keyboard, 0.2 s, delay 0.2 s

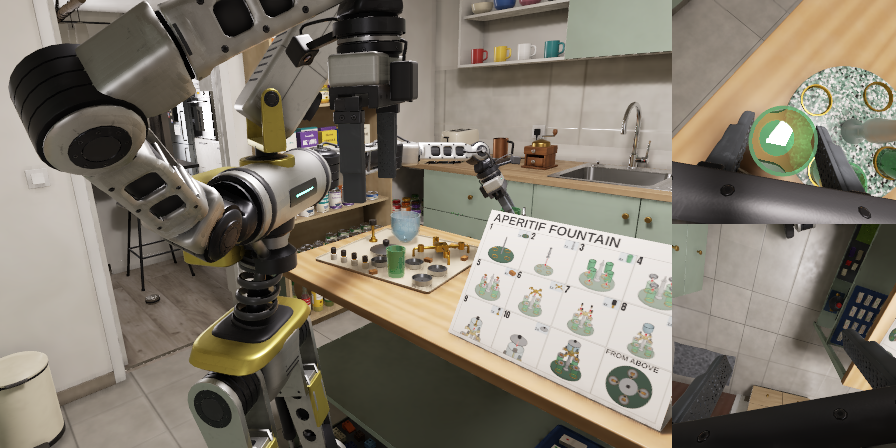R 34 93 472, 0 100 0, 35 0 94, 110. L 514 386 1321, 49 85 -21, -40 0 -92, 57. Base. Camera 555, -1 29 96, 100 5 0

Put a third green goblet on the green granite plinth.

R> d1 w1 L> w1 x5 B 0 0 -2.4
